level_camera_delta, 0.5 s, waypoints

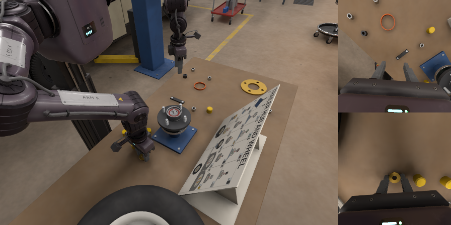R -128 650 410, 0 100 1, -73 0 68, 33. L 27 492 794, 0 100 0, 19 0 -98, 50. Base. Camera 664, -3 71 71, 100 4 0

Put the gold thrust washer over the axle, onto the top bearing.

R510400510500500500490 L500500501500498500500 B499500500
